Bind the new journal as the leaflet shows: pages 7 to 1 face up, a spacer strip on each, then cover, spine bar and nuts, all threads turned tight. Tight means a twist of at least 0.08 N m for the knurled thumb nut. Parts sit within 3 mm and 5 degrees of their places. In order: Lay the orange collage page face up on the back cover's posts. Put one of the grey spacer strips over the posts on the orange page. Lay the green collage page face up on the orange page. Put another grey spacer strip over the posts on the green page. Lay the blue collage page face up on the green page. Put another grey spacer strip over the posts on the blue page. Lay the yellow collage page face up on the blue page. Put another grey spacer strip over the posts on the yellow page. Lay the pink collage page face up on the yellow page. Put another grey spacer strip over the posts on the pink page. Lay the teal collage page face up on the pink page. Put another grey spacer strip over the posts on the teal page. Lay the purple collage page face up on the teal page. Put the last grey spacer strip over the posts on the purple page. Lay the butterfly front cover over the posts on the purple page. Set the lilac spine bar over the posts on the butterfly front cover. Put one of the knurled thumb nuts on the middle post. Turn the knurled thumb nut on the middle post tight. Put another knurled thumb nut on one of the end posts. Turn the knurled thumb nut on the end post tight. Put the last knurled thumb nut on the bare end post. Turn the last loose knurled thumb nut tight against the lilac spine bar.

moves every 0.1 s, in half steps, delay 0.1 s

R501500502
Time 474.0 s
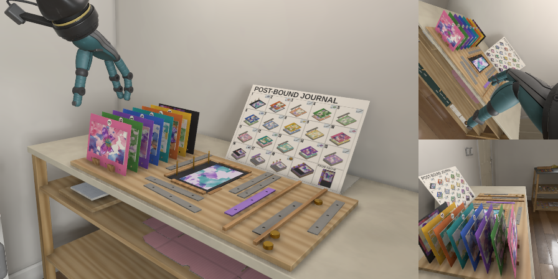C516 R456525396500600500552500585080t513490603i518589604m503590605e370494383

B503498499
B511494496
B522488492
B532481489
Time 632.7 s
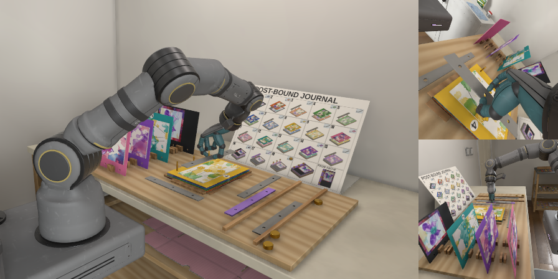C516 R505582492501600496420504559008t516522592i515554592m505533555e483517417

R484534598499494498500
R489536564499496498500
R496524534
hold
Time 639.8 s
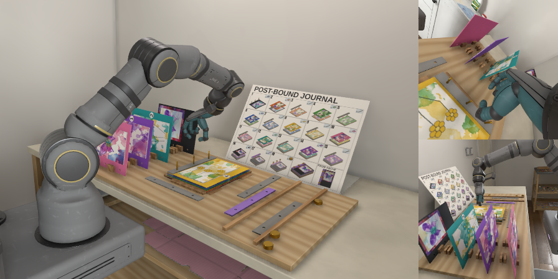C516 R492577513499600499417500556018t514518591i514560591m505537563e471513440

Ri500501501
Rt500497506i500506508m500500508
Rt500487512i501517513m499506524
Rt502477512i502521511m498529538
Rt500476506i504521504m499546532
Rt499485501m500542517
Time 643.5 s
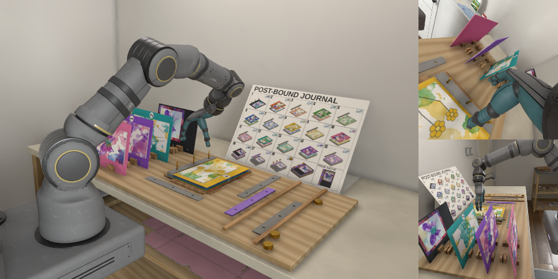C516 R492577513499600498418500557080t513489603i518589604m503589605e471513441

R445442495497546514500t500516501i500486501m500488500
R429428493495558518500t500514500i500488500m500488500
R422426493494564520500t500513500i500488500m500488500
R420428494494566520500t500512500i500489500m500488500
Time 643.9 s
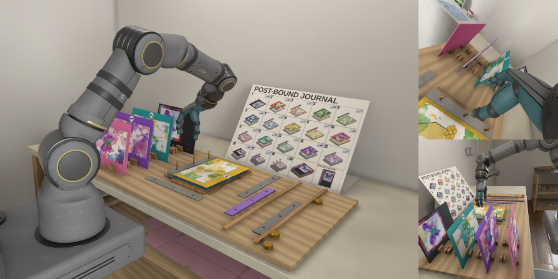C516 R487571513494600498427497569059t513505604i517575605m504579605e462505437

R420432494494568520500t500512500i500488500m500488500
R419436492494568520500t500510500i500488500m500488500
R419442492495566522500t500504500i500495500m500489500
R421450491495566522500t500502500i500496500m500495500
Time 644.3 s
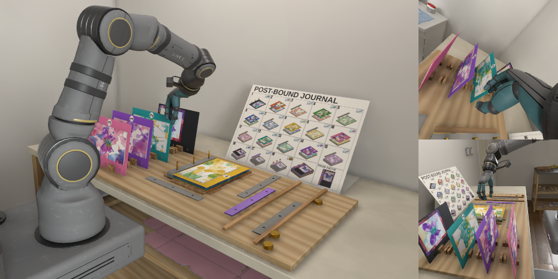C516 R472559512481598500462493592027t513521604i517558606m504562605e448497428

R421458491495566522500m500500499
R419466492494566520500t501511497i500491498m500498499
R419476492494566520500t500502500i500499500m500498500
R419488492494568520500t500508498i500494498m500497499
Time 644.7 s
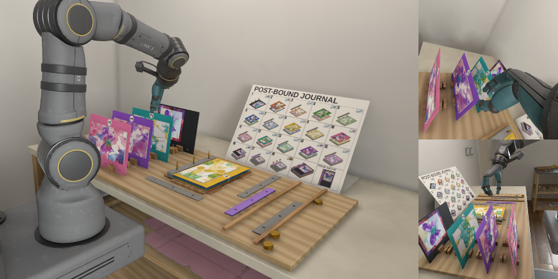C516 R458551511471596506499494600017t513525604i517553605m504557605e432494419

R419500492494568520500t499496502i500503501m500500501
R419508492494568520500t499497501m500499501
R419518495496566519500
R412536504496562519500m500499500e414532474
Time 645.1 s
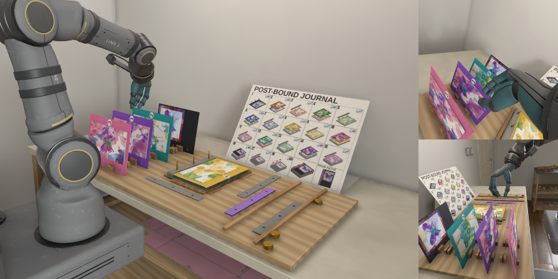C516 R446550510465593514532498595013t513527604i517551605m504555605e418496410

R419546511496552517500e426530488
R445538511
R473522506499516506500
hold
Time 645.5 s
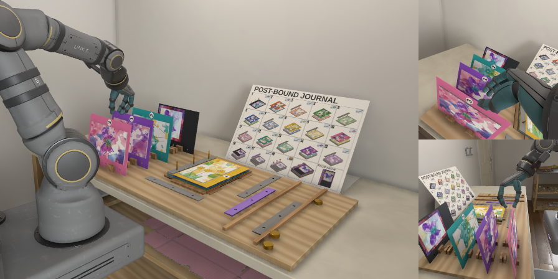C516 R432556511462589524562505578016t513525604i517553606m504554605e406501406

hold
hold
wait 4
R503520498
R502540496498500501500
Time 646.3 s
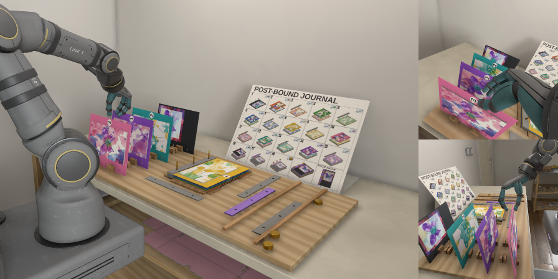C516 R430557512462589525564506577016t513525604i517553606m504554605e405501406

R501548494
R498542494
R500528496
hold
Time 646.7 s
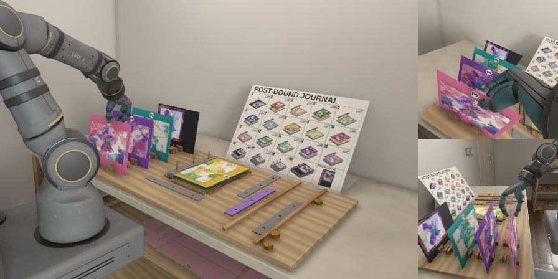C516 R430563511462589524564506577016t513525604i517553606m504554605e407500407

hold
hold
hold
Rt500503500i500496500m500497500
Rt500505500i500494500m500495500
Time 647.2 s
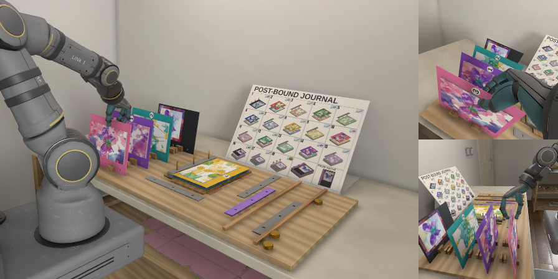C516 R430565510462589524564506577016t513525604i517553606m504554605e407500407

Rt500505500i500494500m500495500
Rt500505500i500494500m500495500
Rt500505500i500494500m500495500
Rt500505500i500494499m500495500
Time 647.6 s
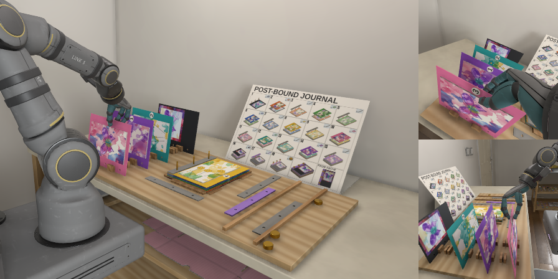C516 R430565510462589524564506577005t513530605i517547606m504548605e407500407

Rt500505500i500496499m500495500
Rt501506498i500494498m500498499
Rt502519491i499486494m500495496
Rt504530483i498478489m501491494
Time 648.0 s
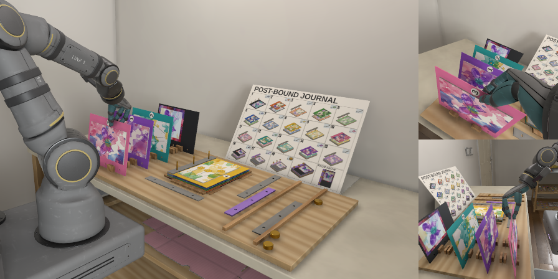C516 R430565510462589524564506577000t513533605i518543606m504544605e407500407

Rt505532480i498476486m501490494
Ri498475486m500489494
Rt504531481
hold
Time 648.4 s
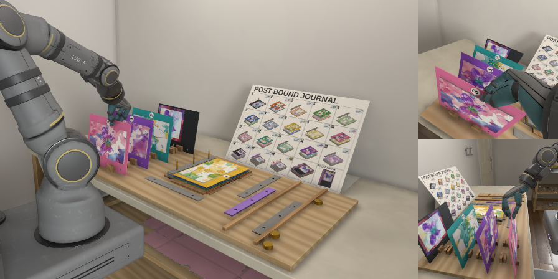C516 R430565510462589524564506577000t514535604i518543606m507543604e407500407

Rt505531481i497478488
hold
Ri497478488
Rt504531481
Rt503531481m497490494
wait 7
R505474504
R512448504
R535420492
R560408471
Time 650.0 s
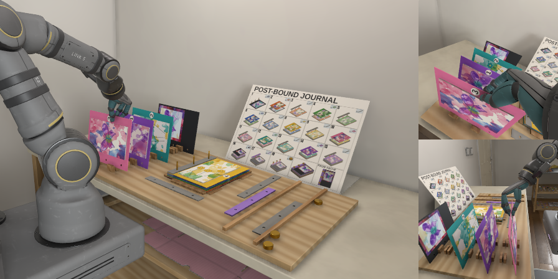C516 R431560511462589524564506577000t514535604i518543606m506543604e406500407

R588410448
R607422429e497504485
R621444418e502502489
R625466410e509498496
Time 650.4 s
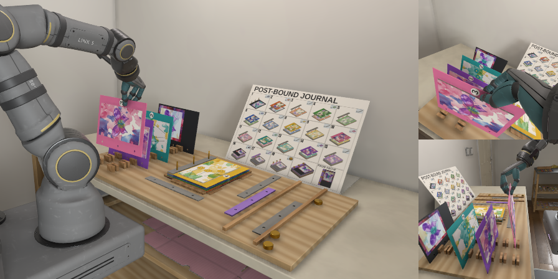C516 R444547503462589525564506577000t513535604i518543606m506543604e405501404

R629482405e518492503
R631492404499500503500
R632500406499504506500
R631506411498512511500
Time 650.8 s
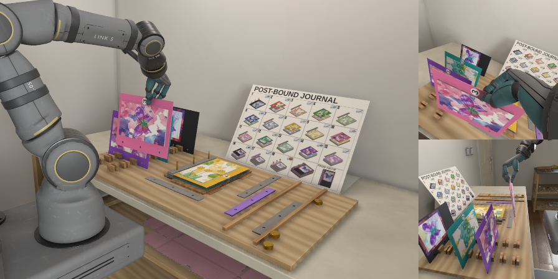C516 R464543488461589525564506577000t513535604i518543606m506543605e408500404

R617518434496522524500
R601528457496534534500
R583536478495542541500
R573540489494546547500
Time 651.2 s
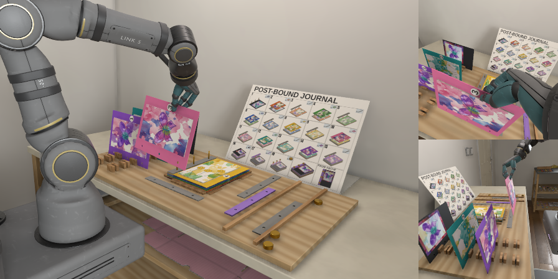C516 R482546478453583529571517568000t513535604i518543606m506543605e417497408

R566540496494546547500
R564540497495548548500
R562540496495548548500
R562540496495548548500
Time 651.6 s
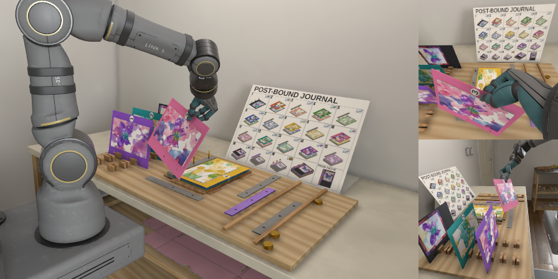C516 R492552477441570541579538548000t513535604i518543606m506543605e427494413

R560540497494546547500
R560540497494546547500
R558540498494546547500
R557540497495548548500
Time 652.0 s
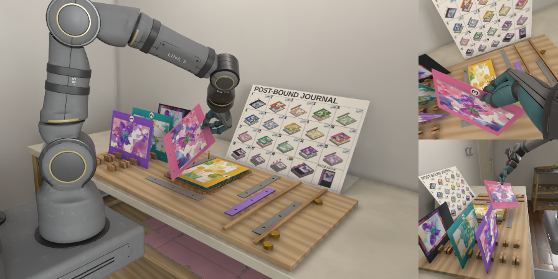C516 R500557477437557553576558529000t513535604i518543606m506543605e439495417

R557540497497548547500
R557540497497548547500
R556544498497548547500
R556548498495546548500
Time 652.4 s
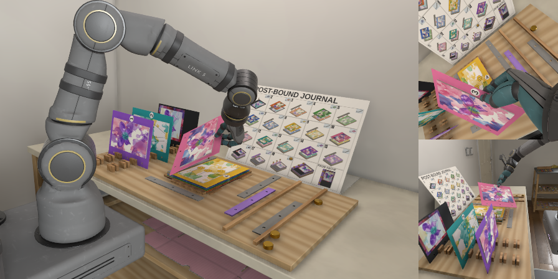C516 R511563477441540570561579506000t513535604i518542606m506543605e449497420

R552558500495546548500
R550566504495546548500
R548578505494548547500
R544582505495546544500
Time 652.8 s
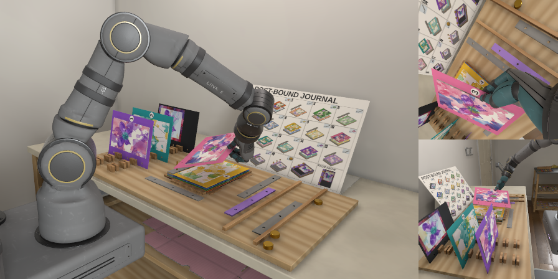C516 R519572478451527583537592492000t513535604i518542606m506543605e460501423

R529564505497534533500
R516538502
hold
hold
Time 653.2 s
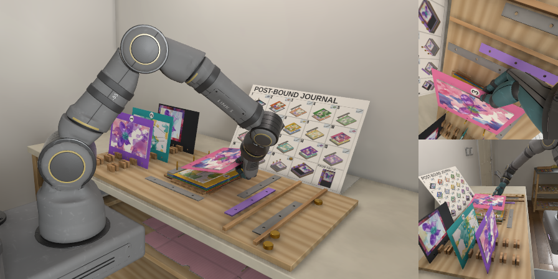C516 R524582478463521590518597485000t513535604i518542606m506543605e469506426

hold
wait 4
R482500516498500504500
R463502531495502508500
R450504541495502510500
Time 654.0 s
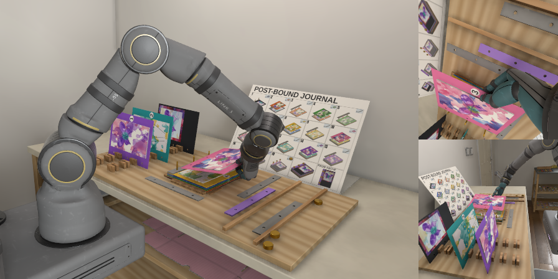C516 R524582479463521591518597485000t513535604i518542606m506543605e469506426

R452506540495504510500
R461506532495502508500
R472504523
R483504514
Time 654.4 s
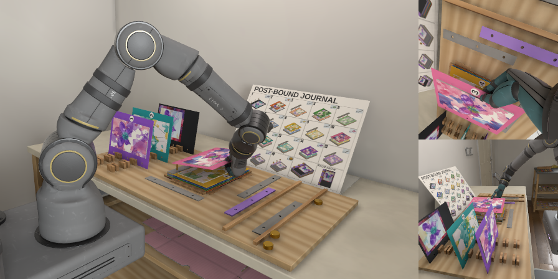C516 R517583485464522591513597482000t513535604i518542606m506543605e465504427

R491504508
R498508504
R498512501
R498512501
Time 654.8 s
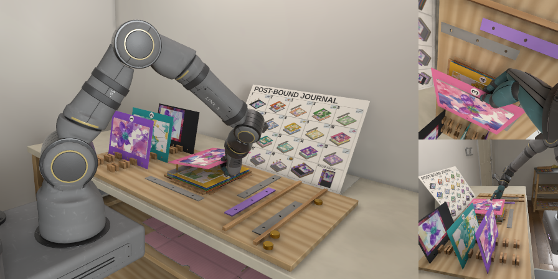C516 R514584487463522590512597481000t513535604i518542606m506543605e464504428

R498510501
R498508501
R500506500
hold
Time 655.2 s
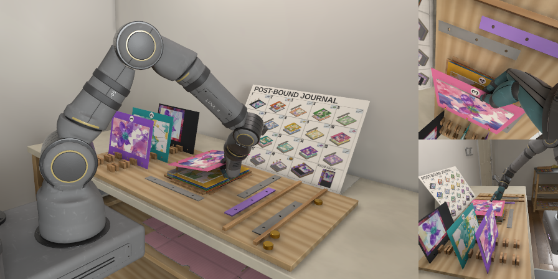C516 R514586487463522590512597481000t513535604i518542606m506543605e465504428

hold
hold
R501502502495500496500
R501504502493500493500
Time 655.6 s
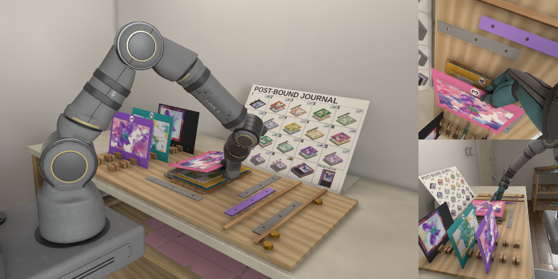C516 R514586487463522590512597481000t513535604i518542606m506543605e465504428

R498506501492500491500
R497506502492500491500
hold
hold
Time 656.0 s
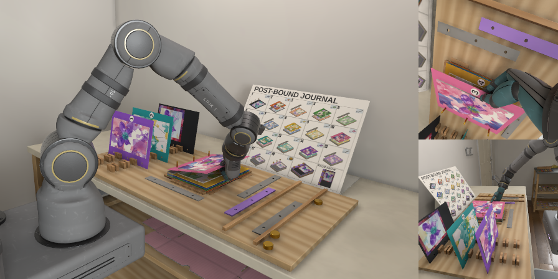C516 R514587487464527589516596477000t513535604i518542606m506543605e464504429

hold
hold
Rt504524487i498484492m498492495
Rt501509497i499494498m499497499
Rt500499500i500501500m501500500
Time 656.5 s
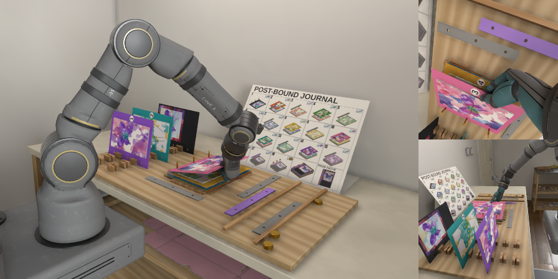C516 R514588487465529589517595476000t513535604i518543606m506544605e463503429

Rt500499500i500501500m501501500
Rt500499500i500502500m501502500
Rt500499499i501506501m500503500
Rt500496499i501509500m500506500
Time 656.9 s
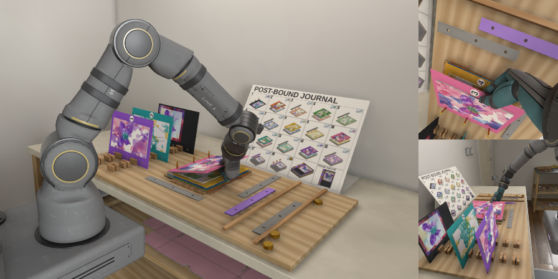C516 R514588487465529589517595476000t513532604i518543606m507545605e463503429

Rt500495500i500513500m499505500
Rt500496500i500513498
Rt500498501i500503499m498502500
R502498499i500498500
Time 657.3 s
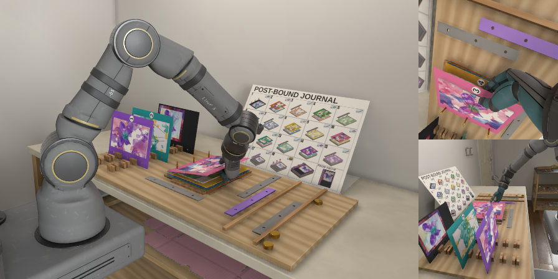C516 R514588487465529589517595476012t513527604i518554606m506551605e463503429

R510500494i500496500m498500500
R517500486
R523500480
R525496479
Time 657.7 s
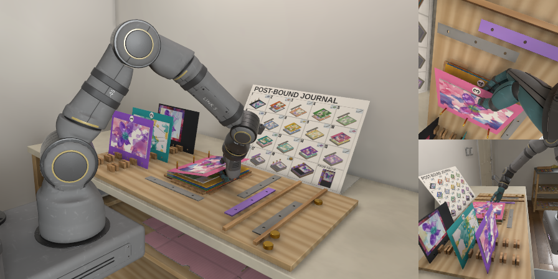C516 R514588487465529589517595476013t513527605i518553605m504552605e464504429

R524482478
R521466477
R516442473
R513428472
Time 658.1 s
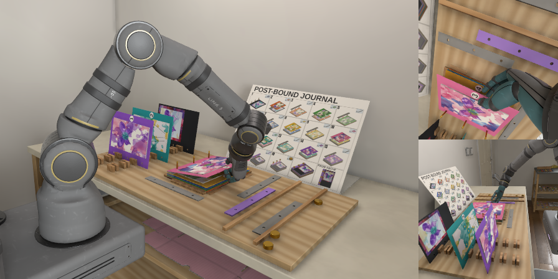C516 R519585483465529589517595476013t513527605i518552605m504552605e465504428

R509440480
R505464490
hold
hold
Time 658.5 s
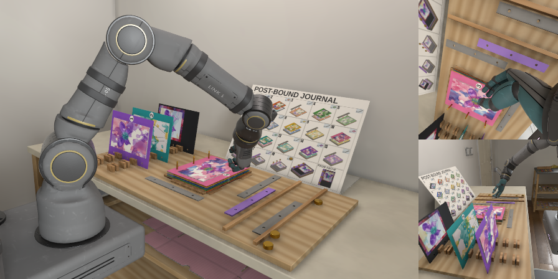C516 R520576479465529589517595476013t513527605i518552605m504552605e462502426

R500498500
hold
Rt500499500i500501501
Rt500492501i499510502m500494495
Rt499478502i497524502m501485480
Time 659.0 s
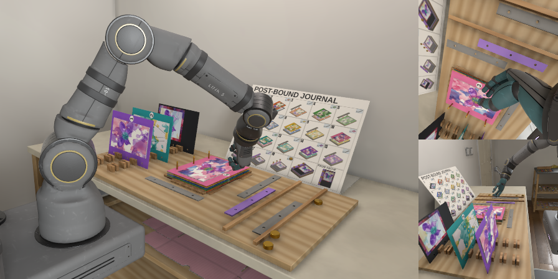C516 R520575479465529589517595476014t513526605i518553606m504551605e462502426

Rt500469500i497531499m501485467
Rt500471497i495525496m501492468
Ri497514496m501500479
Rm500501490
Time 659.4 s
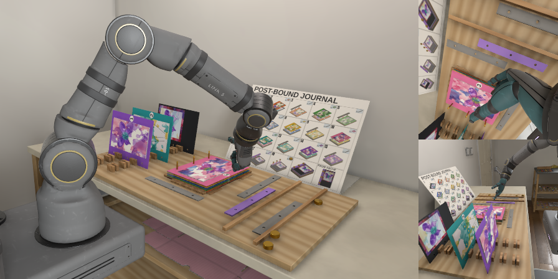C516 R520576479465529589517595476053t513495605i514586605m505535569e462502426

hold
Rm500500498
hold
R506502501491496494500t500505501i499490499
R513504506474490481500t500509500i499484492
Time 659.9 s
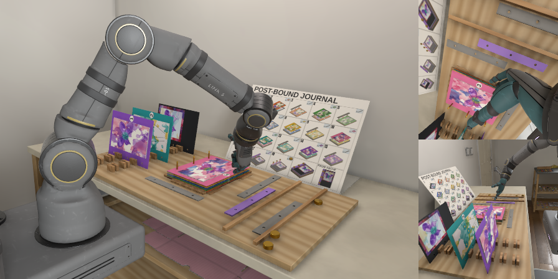C516 R520576479465529589517595476060t512490603i513589604m505537563e462502426

R520506509457486470500t500512495i500484487
R525506513448482464500t500513489i501489489
R528506513445482462500t500511488i501490495
R528508513445480462500t501511491i501491499
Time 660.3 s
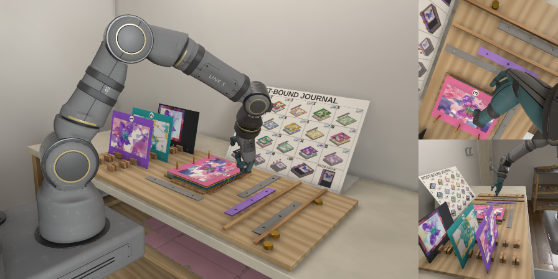C516 R523577480464553577533584458034t513505597i513568592m505537563e460502428

R529510515444480460500t501511496i501496500
R527512516444480460500t500503500i500498499
R530512517444480460500t500507498i501490497m500500498
R531514518444480460500t500502499i500499500m501500500
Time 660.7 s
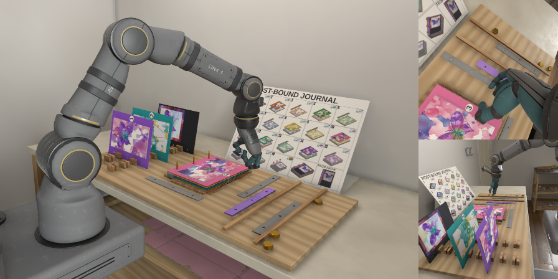C516 R528580481471580552555559440021t513515592i514561591m505537562e459503435

R534518519444480460500m500500501
R539522520444480460500t501500500m500500501
R546540523446482461500
R557568525450482463500
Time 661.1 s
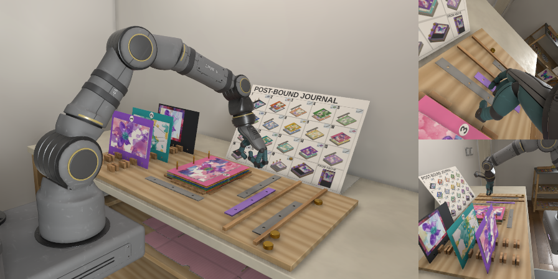C516 R534584483486597521571525434018t514518590i514561592m505537563e459507444

R553574523460486471500
R536556515t499500500
hold
hold
